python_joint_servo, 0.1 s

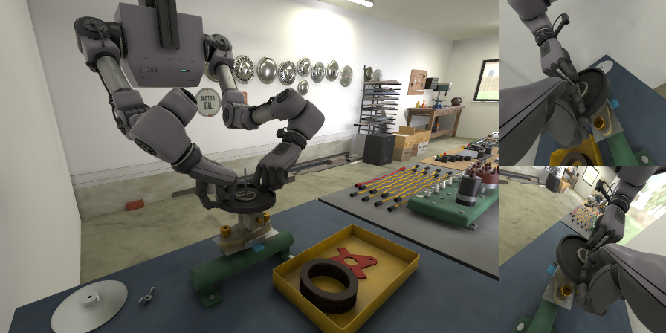R joints 37 -9 68 34 -95 -72, 584 -66 213, 0 9 -100, 11 99 9, 0, tips 16 37 108, 22 55 110, 5 45 63, -12 43 56, -28 41 51. L joints 37 -8 68 35 -96 -73, 584 76 213, 0 -9 -100, -10 99 -9, 0, tips 15 -38 109, 22 -56 109, 5 -45 63, -12 -43 56, -28 -40 51. Torso joints 668. Base. Camera 1035 -288 466, -79 53 -30, 56 83 -1
right.servo_j([0.647, -0.165, 1.182, 0.589, -1.661, -1.260])
right.gripper.move(0.000)
right.move_thumb(0.016, 0.037, 0.108)
right.move_index(0.022, 0.055, 0.110)
right.move_middle(0.005, 0.045, 0.063)
right.move_ring(-0.012, 0.043, 0.056)
right.move_little(-0.028, 0.041, 0.051)
left.servo_j([0.645, -0.146, 1.188, 0.608, -1.668, -1.269])
left.gripper.move(0.000)
left.move_thumb(0.015, -0.038, 0.109)
left.move_index(0.022, -0.056, 0.109)
left.move_middle(0.005, -0.045, 0.063)
left.move_ring(-0.012, -0.043, 0.056)
left.move_little(-0.028, -0.040, 0.051)
torso.move(0.668)
base.move(0.000, 0.000, 0.000)

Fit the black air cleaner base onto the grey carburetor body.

right.servo_j([0.648, -0.166, 1.179, 0.589, -1.660, -1.261])
right.gripper.move(0.004)
right.move_thumb(0.016, 0.032, 0.108)
right.move_index(0.022, 0.060, 0.110)
right.move_ring(-0.012, 0.042, 0.057)
right.move_little(-0.028, 0.040, 0.052)
left.servo_j([0.645, -0.145, 1.187, 0.608, -1.668, -1.270])
left.gripper.move(0.003)
left.move_thumb(0.015, -0.032, 0.109)
left.move_index(0.022, -0.061, 0.109)
left.move_middle(0.005, -0.044, 0.064)
left.move_ring(-0.012, -0.043, 0.057)
left.move_little(-0.028, -0.039, 0.052)
